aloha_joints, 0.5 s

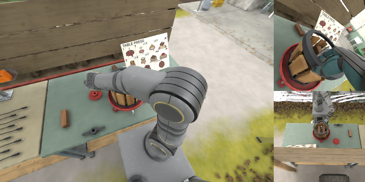R joints -34 0 2 123 -42 59 108, 394 129 237, 1 4 -100, 68 -73 -3, 0, tips 16 33 104, 18 47 101, 3 43 99. Torso joints 586. Base. Camera 7 134 747, 54 -20 -82, -34 -94 0
[-0.599, 0.006, 0.043, 2.141, -0.736, 1.027, 1.881, 0.00, 0.016, 0.033, 0.104, 0.018, 0.047, 0.101, 0.003, 0.043, 0.099, 0.586, 0.000, 0.000, 0.000]

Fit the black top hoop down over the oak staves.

[-0.620, 0.058, 0.063, 2.175, -0.813, 1.002, 2.005, 0.00, 0.019, 0.064, 0.086, 0.017, 0.031, 0.093, 0.006, 0.029, 0.088, 0.586, 0.000, 0.000, 0.000]
